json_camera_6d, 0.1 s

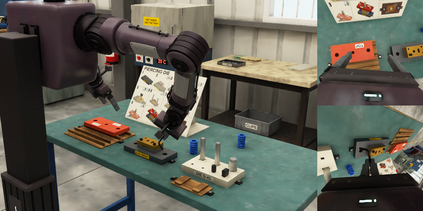R 20 119 1554, -23 48 85, -82 -56 10, 5. L -220 -5 1807, 41 73 55, 58 26 -78, 110. Base. Camera 724, 0 -95 -31
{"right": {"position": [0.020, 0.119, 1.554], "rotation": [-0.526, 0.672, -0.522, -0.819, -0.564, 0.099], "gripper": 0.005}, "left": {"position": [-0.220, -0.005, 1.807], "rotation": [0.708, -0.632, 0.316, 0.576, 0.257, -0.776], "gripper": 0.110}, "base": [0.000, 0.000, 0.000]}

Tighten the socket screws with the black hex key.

{"right": {"position": [0.042, 0.140, 1.513], "rotation": [-0.175, 0.765, -0.619, -0.968, -0.247, -0.033], "gripper": 0.000}, "left": {"position": [-0.220, -0.005, 1.807], "rotation": [0.707, -0.633, 0.316, 0.576, 0.256, -0.776], "gripper": 0.110}, "base": [0.000, 0.000, 0.000]}
